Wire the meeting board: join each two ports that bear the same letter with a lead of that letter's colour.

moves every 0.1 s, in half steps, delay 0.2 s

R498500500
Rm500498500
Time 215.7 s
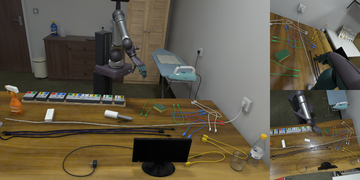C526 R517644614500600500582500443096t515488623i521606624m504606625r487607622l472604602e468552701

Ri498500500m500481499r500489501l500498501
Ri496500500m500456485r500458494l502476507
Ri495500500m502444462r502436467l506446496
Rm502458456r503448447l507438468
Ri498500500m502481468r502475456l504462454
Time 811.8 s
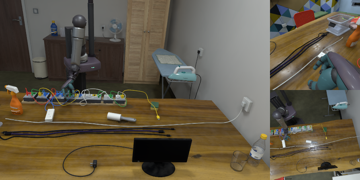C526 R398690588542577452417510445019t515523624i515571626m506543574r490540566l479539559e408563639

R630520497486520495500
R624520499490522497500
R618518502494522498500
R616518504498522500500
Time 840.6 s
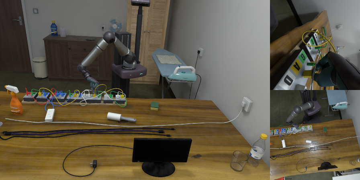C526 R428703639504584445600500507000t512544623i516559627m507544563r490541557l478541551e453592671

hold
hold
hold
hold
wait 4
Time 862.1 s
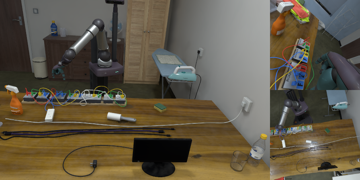C526 R358671632502600508403500524055t515499625i515594626m506544574r490540566l479539560e430571683

hold
hold
R448520503498512500500t500504500i500498500
R402544503498520500500t500511500i500490500
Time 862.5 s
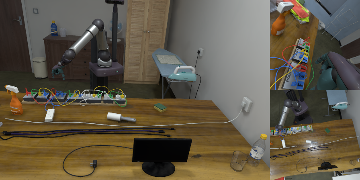C526 R358671632502600508403500524055t515499625i515594626m506544574r490540566l479539560e429571683

R394572504498522500500t500511500
R428582502498514500500t500511500i500491500
R470560504t500510500i500491500
R490530505t500510500i500491500
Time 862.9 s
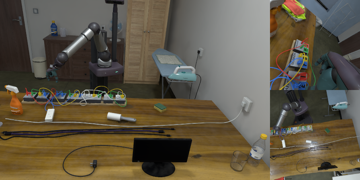C526 R342683632503600507406501535037t515512625i515584626m506544574r490540566l479539560e421579672

Rt500509500i500489500
Rt500509500i500494500
Rt500502500i500493500
Rt500503500
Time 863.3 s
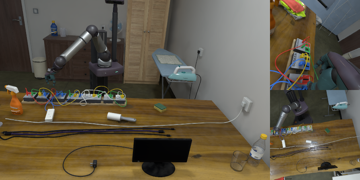C526 R341685632503600507406500535022t515522625i515573626m506544574r490540566l479539560e419581670

Rt500503499i500492499m500500499l500500499
R504498502t500502499i500498499m499500500
R506498504t500501500m499500500
R506498504m500500501
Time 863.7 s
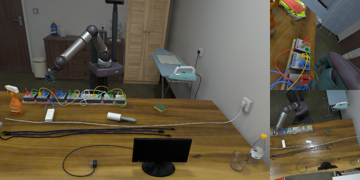C526 R341685632503600507406500535015t515525624i515566625m506544574r490540566l479539559e420581670

hold
hold
hold
R500512502
R500526502
